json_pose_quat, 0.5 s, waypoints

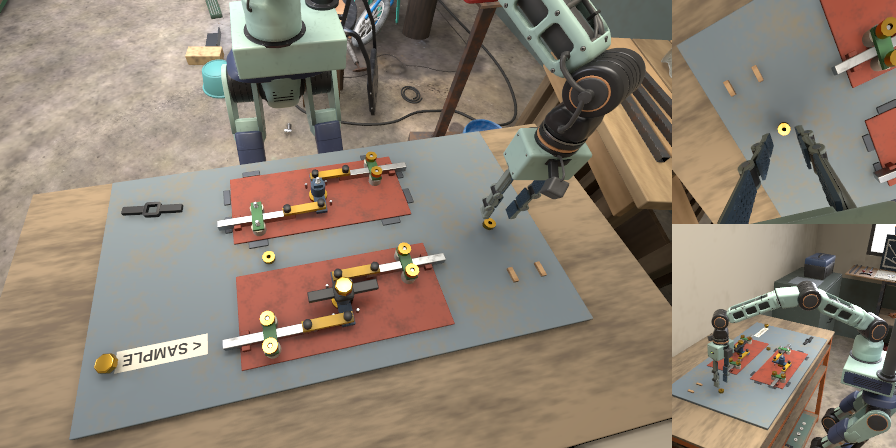R 569 379 79, 0 0 -100, -18 -98 0, 41. Base. Camera 863 -27 615, -51 12 -85, 20 98 2
{"arm": {"position": [0.569, 0.379, 0.079], "rotation": [0.001, 0.996, -0.090, -0.001], "gripper": 0.041}, "base": [0.000, 0.000, 0.000]}

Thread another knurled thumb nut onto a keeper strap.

{"arm": {"position": [0.570, 0.379, 0.039], "rotation": [0.001, 0.996, -0.086, -0.001]}}
